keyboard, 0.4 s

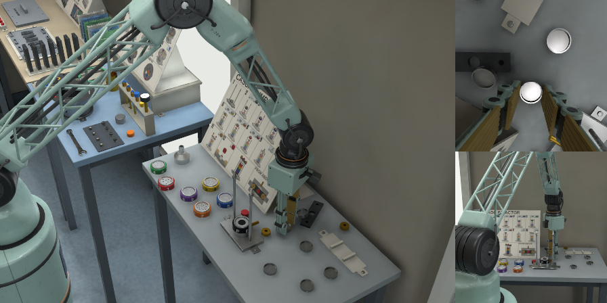R 173 1169 1175, 0 100 0, -58 0 -81, 37. Camera 2047, 0 61 79, 100 0 0

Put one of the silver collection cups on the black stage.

> a14 r32 w6 e2 x4
